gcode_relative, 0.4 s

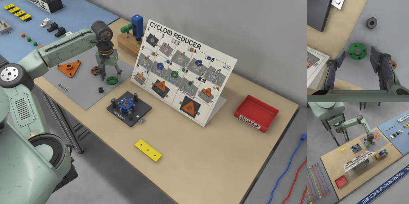R 688 262 33, 0 0 -100, -49 87 0, 68. Base. Camera 198 -431 831, 48 42 -77, 64 -76 -2

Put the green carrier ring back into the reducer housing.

G91 G1 X-0.2 Y0.0 Z-2.3
